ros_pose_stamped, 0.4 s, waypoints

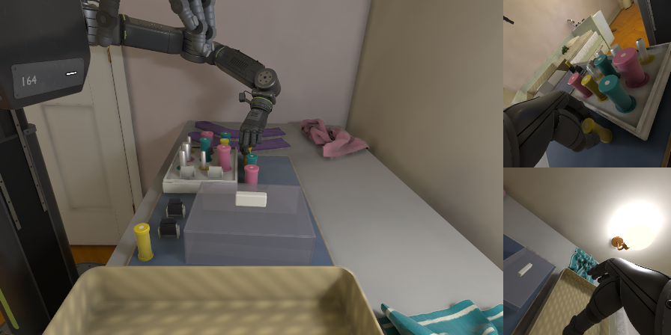R 502 -298 1134, 0 0 -100, 100 0 0, 81, tips 13 -10 103, 18 89 104, 3 90 105, -11 90 102, -24 88 86. L 535 166 841, -1 -4 -100, 26 97 -4, 16, tips 12 -22 105, 20 -50 106, 5 -49 106, -9 -34 55, -18 -33 50. Base. Camera 630 -569 1143, -10 90 -43, 99 13 5
right_pose: {position: {x: 0.5023, y: -0.2977, z: 1.1342}, orientation: {x: -0.707, y: -0.707, z: 0.000, w: 0.001}}
right_gripper: {position: 0.0806}
right_thumb: {thumb_x: 0.0125, thumb_y: -0.0103, thumb_z: 0.1033}
right_index: {index_x: 0.0177, index_y: 0.0890, index_z: 0.1043}
right_middle: {middle_x: 0.0033, middle_y: 0.0896, middle_z: 0.1053}
right_ring: {ring_x: -0.0105, ring_y: 0.0899, ring_z: 0.1022}
right_little: {little_x: -0.0237, little_y: 0.0878, little_z: 0.0858}
left_pose: {position: {x: 0.5350, y: 0.1664, z: 0.8410}, orientation: {x: -0.130, y: -0.991, z: 0.019, w: 0.003}}
left_gripper: {position: 0.0155}
left_thumb: {thumb_x: 0.0125, thumb_y: -0.0217, thumb_z: 0.1049}
left_index: {index_x: 0.0201, index_y: -0.0502, index_z: 0.1060}
left_middle: {middle_x: 0.0055, middle_y: -0.0494, middle_z: 0.1062}
left_ring: {ring_x: -0.0087, ring_y: -0.0338, ring_z: 0.0554}
left_little: {little_x: -0.0183, little_y: -0.0328, little_z: 0.0502}
base: {forward: 0.0000, left: 0.0000, turn_left: 0.000}

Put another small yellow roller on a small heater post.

left_pose: {position: {x: 0.5291, y: 0.1659, z: 0.8934}, orientation: {x: -0.138, y: -0.990, z: 0.019, w: 0.004}}
left_gripper: {position: 0.0005}
left_thumb: {thumb_x: 0.0135, thumb_y: -0.0352, thumb_z: 0.1018}
left_index: {index_x: 0.0192, index_y: -0.0458, index_z: 0.1041}
left_middle: {middle_x: 0.0045, middle_y: -0.0425, middle_z: 0.1026}
left_ring: {ring_x: -0.0087, ring_y: -0.0338, ring_z: 0.0524}
left_little: {little_x: -0.0173, little_y: -0.0328, little_z: 0.0482}
